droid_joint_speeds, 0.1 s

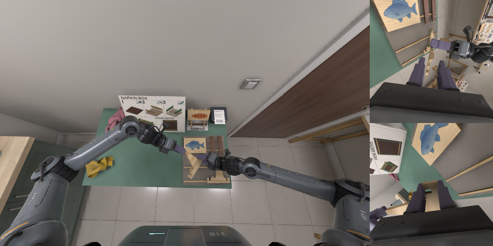R joints 29 58 -87 116 -12 -19 -35, 296 -99 1008, 24 62 -75, -53 -57 -64, 29. L joints 36 40 -61 107 -64 1 -62, 327 22 1113, -24 -70 -68, -23 -63 74, 30. Torso joints 774. Base. Head 0 69. Camera 216 0 1801, 36 0 -93, 0 -100 0

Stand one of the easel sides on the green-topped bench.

[0.01, 0.00, 0.01, -0.01, -0.02, 0.02, -0.01, 1.00, 0.00, 0.00, 0.00, 0.00, 0.00, 0.00, 0.00, 0.68, 0.000, 0.000, 0.000, 0.00, 0.00, 0.00]
